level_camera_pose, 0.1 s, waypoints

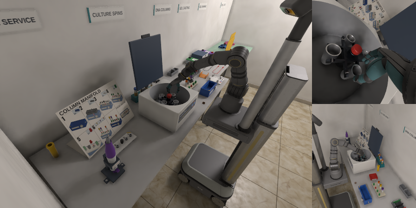R 162 595 950, 1 100 1, -99 1 -14, 51, tips 12 8 105, 17 71 106, 3 71 105. Base. Camera 1517, 3 60 80, 100 -5 0
R541649487501600501401501486051t500500500i500500500m500500500 B500500500

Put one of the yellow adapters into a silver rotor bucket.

R541641492501600501401501486050t500499500i501500500m500500501
